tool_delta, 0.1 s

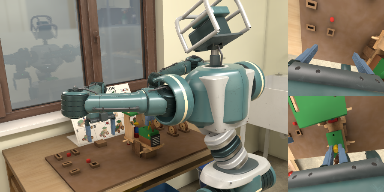R 4 459 1275, -19 98 4, 80 14 58, 14. L -207 477 1188, 0 100 0, 81 0 58, 106. Base. Camera 640, -1 25 97, 100 4 0

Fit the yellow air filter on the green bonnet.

R500497501490500498493 L500500500 B500500500
